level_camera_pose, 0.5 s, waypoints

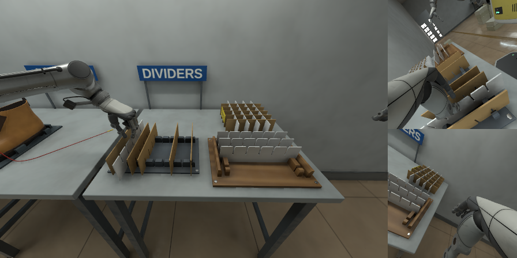R 512 188 287, 0 100 0, 15 0 99, 104, tips 9 -10 133, 25 112 135, 7 113 135, -11 113 131. L -260 329 455, 2 100 0, -100 2 2, 5, tips 16 -35 134, 17 -66 136, 7 -47 80, -11 -43 71. Base. Head 9 33. Camera 439, 0 55 83, 100 0 0
R628547322500600500515500599104t500500500i500500500m500500500r500500500 L435582364502600500400502502005t500500500i500500500m500500500r500500500 B500500500 E500500

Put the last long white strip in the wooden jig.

L435590363505600500400505502005t500500499m500500499
